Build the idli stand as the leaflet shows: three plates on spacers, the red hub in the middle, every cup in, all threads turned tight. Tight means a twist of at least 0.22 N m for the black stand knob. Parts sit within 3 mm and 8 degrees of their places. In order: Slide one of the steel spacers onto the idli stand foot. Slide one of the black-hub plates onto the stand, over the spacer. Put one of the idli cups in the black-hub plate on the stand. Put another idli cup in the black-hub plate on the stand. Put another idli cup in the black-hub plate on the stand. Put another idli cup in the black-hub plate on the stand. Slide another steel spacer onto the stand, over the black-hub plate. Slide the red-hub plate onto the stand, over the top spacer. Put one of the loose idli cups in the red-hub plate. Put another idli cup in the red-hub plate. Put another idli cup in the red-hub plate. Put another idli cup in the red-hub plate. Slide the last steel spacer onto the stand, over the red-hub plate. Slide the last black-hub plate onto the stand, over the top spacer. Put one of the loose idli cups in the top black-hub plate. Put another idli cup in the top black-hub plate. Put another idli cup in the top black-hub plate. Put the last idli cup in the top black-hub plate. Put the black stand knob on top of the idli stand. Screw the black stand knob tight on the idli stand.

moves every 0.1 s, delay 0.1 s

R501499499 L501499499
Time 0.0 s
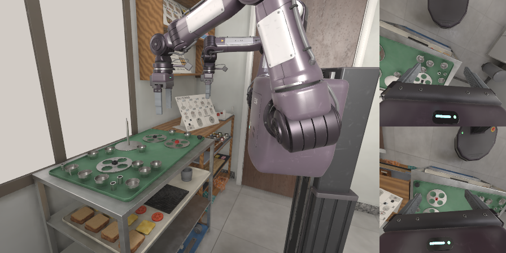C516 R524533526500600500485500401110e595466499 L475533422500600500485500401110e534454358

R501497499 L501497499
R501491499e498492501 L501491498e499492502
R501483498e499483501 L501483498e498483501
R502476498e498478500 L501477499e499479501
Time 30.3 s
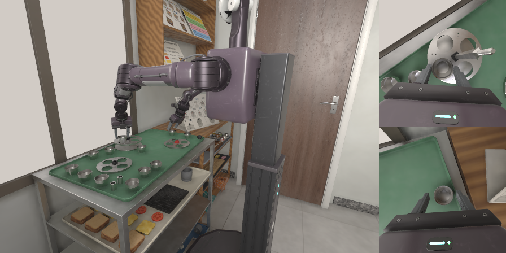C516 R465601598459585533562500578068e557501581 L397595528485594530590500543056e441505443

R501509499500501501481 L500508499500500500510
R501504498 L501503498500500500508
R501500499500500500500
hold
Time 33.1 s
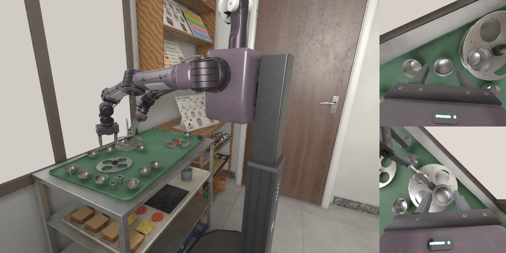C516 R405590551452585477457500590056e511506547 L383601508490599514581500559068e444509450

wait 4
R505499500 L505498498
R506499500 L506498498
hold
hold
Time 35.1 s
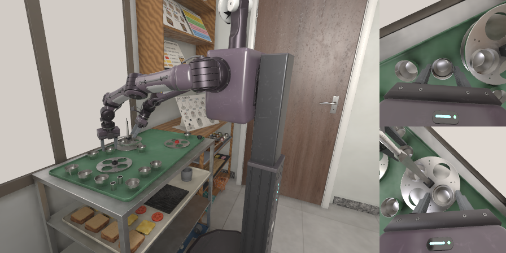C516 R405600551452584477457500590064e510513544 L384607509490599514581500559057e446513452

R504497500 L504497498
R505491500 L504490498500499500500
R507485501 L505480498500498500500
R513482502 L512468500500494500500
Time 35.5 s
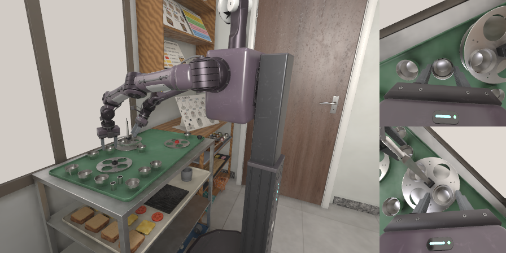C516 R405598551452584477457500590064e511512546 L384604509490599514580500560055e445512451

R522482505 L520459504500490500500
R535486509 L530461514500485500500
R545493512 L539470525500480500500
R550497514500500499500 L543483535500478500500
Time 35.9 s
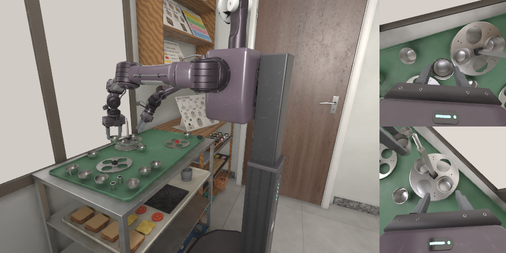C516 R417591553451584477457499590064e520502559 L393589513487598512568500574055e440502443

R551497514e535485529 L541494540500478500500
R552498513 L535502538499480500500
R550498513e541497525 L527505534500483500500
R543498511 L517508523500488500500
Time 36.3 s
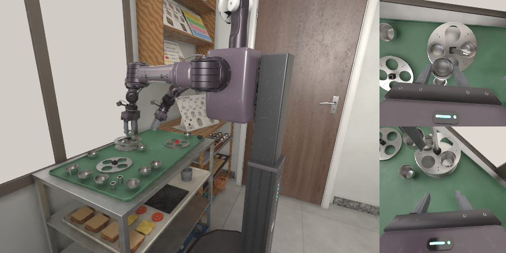C516 R439591559452585478457499590064e538494573 L410587530484599507542500591055e446502455

R534498508 L509509510500494500500
R523498504 L504508501501498500500
R514499501 L500505498
R508499500
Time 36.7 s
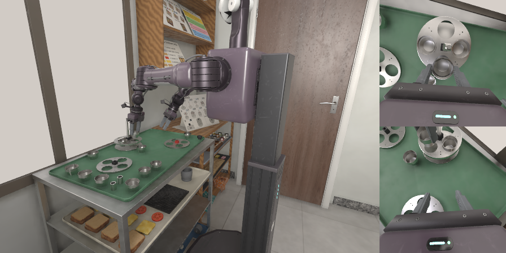C516 R452590563452585478457500590064e552494580 L414590535484598506533500594055e453506464

R505499501 L501500498500500500500
hold
hold
R501499499
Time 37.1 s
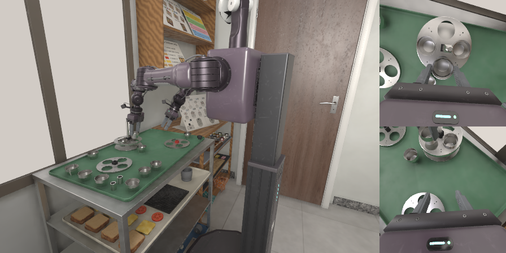C516 R454590563452585477457500590064e554493580 L413591535484598506533500594055e453506464

hold
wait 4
R499499498 L501499497
R498499498 L500499497
hold
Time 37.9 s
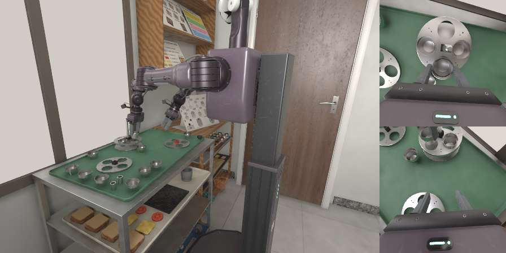C516 R454590563452585477457500590064e554493580 L413591535484598506533500594055e453506464

R500499498 L501499497
hold
hold
L501506497
L501513497
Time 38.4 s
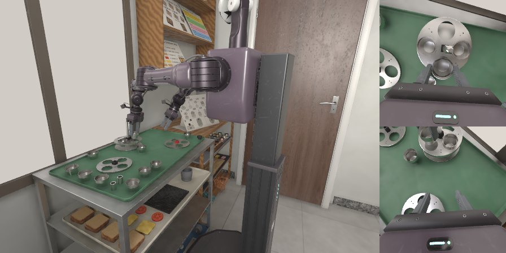C516 R453590563452585477457500590064e554493580 L413591535484598506533500594055e453506464

L502518498
L502517498
L502514497
L502508497500500500510
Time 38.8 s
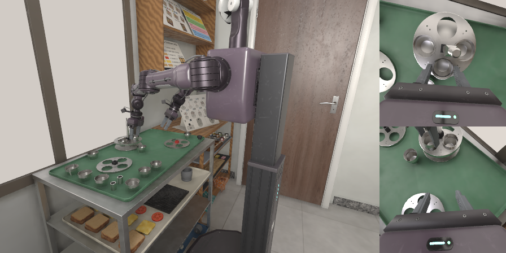C516 R453590563452585477457500590064e554493580 L413599535484599506533500594055e455510466

L502503497500500500509
hold
hold
hold
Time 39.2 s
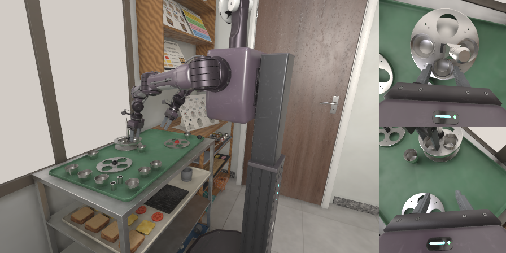C516 R453590563452585477457500590064e554493580 L413601535484599505533500594056e457512467

hold
L502498497
L502493497
L502487497
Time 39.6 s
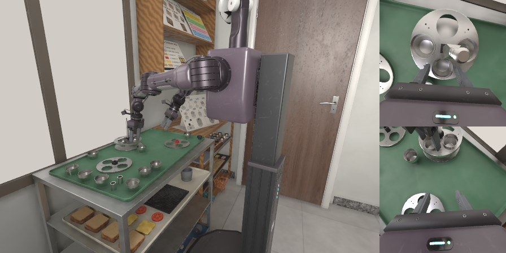C516 R453590563452585477457500590064e554493580 L413601535484599505533500594064e457512467

L502482496
L502481496
L501484497
L501489497
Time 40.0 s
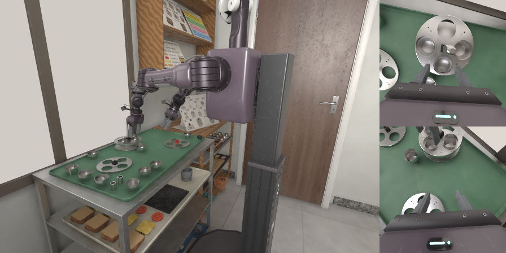C516 R453590563452585477457500590064e554493580 L413593535484598506533500594064e454508465

L502493497
L502496497
hold
hold
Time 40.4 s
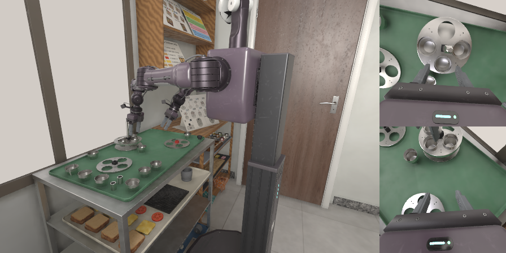C516 R453590563452585477457500590064e554493580 L413591535484599506533500594064e453506465

hold
L500492496
L499483494
L497475491e495483495
Re496502499 L497472490e494478494
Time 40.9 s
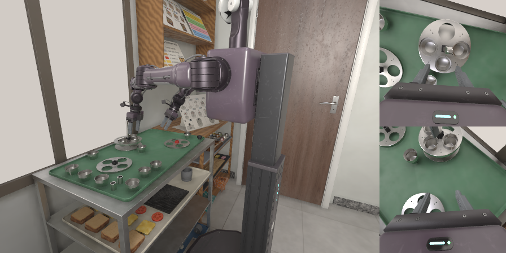C516 R453590563452585477457500590064e554493580 L412588534484599505533500594064e452504463

L498476491e497483496
L499484494e500487499
L500493495
L499494497
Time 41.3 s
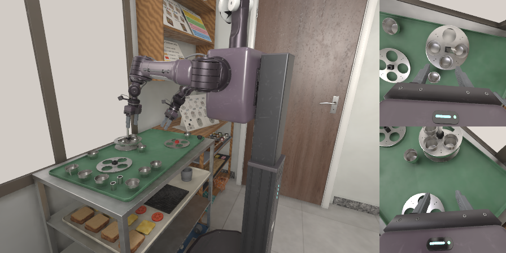C516 R453590563452585477457500590064e554494580 L411579532484598506533500594064e450496460

hold
L501499497
hold
hold
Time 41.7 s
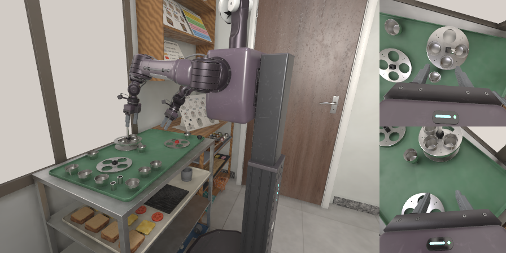C516 R453590563452585477457500590064e554494580 L410577531484599505533500594064e450495460

B500500501
B500503510
B500509525
B499514542
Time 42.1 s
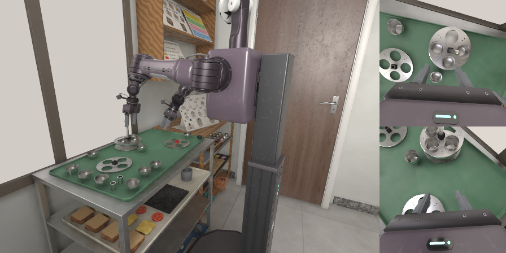C516 R451590561452585476455500589064e552494580 L409577528483598505531501595064e449495458

B499519555
B498521562
L502499497501500500500 B498522563
B498520558
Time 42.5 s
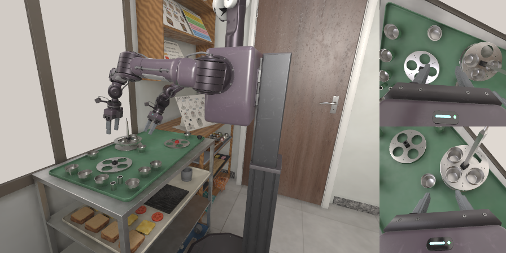C516 R429590532458585469440500580064e529494571 L393577493483599502515500599064e446495434

B499516547
B499510533
B500505516
B501503511
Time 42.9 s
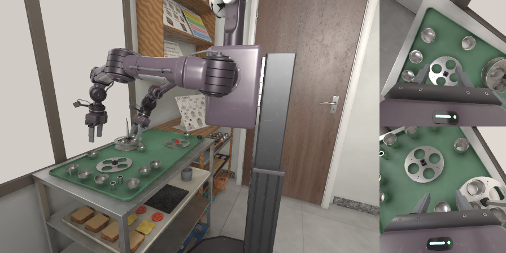C516 R417590509462585464431500572064e508494559 L386577465483598501502499600064e446494411

B503506521
B504512539
B506517553
B506520561
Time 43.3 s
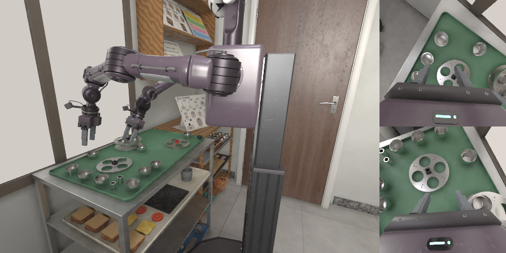C516 R410590497465585460425500566064e498494553 L383577451483598498493500600064e447495402

B506521564
B506519559
B505515549
B503510535
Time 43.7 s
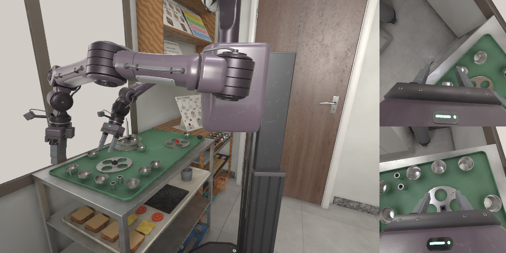C516 R396590460473585455414500551064e473494533 L378577409483599496475499597064e450494375

B502505517
hold
hold
hold
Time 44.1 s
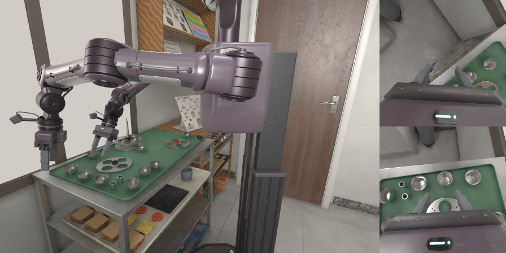C516 R394590452475585454412500547064e465494526 L379577400483598495471499596064e453494366

hold
hold
hold
hold
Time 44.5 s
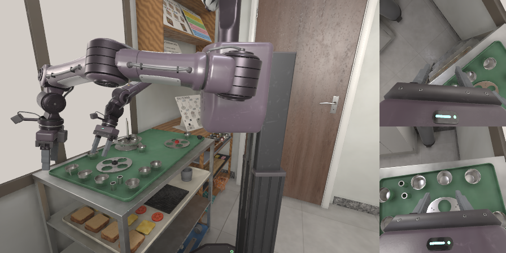C516 R394590452475585453412500547064e465494526 L379577401483598495471500596064e453494366

hold
R508500495500501500500 L503494493
R516501489501503500500 L503488485e502489492
R524502484503511499500 L503482477
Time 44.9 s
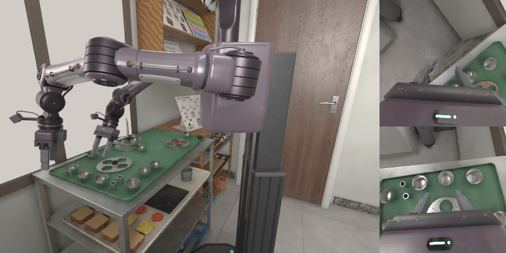C516 R396590451475585454412500548064e465494526 L379575399483598495471500596064e453494365

R528503481505519497500 L504480474
R526504483505525496500 L504483478e503488491
R522503487506528495504 L502489485e502490498
R520503490506529494500 L501494492e501495501
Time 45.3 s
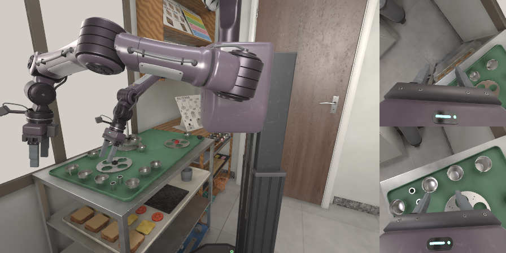C516 R407592443467589469431500572064e463494524 L379568389483598495471500596064e455487358

R520503490505530493500 L502496496
R521503489504530493500
R521503489503530493500
R522503488502530492500e487507465
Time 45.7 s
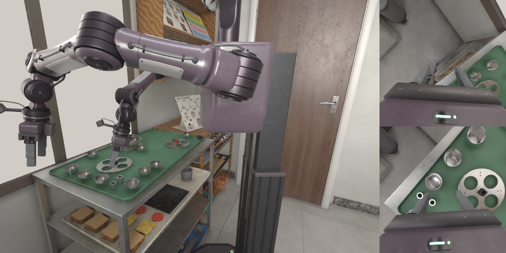C516 R415594438468594489469500595068e457495512 L379567388483598495471500596064e455485356

R523502488501530491500e489507466
R523502488501530491500e492507469
R523502488500530492500e494509473
R524503487498530492500e496503476
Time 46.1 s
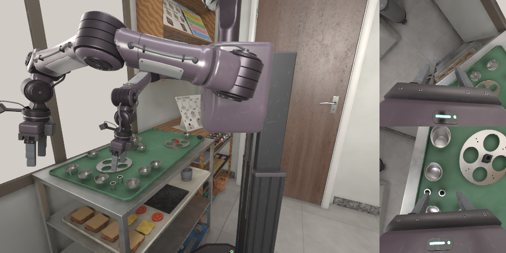C516 R425595433479598503515500599068e452498499 L379567388483598495471500596064e455485356

R524503487498530492500e498495477
R523502487497530493500e498497483
R523503486496530493500e499506490
R520504486495527494500e499503492 Le498502506
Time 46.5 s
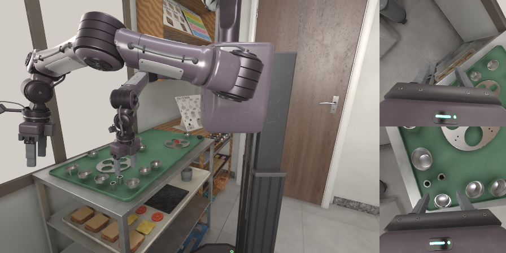C516 R435596426492600505557500582068e450498490 L379567388483598495471500596064e455485356

R518506489496523495500e499503496
R513506492497516497500e499505498
R509509495498510498500
R504508498
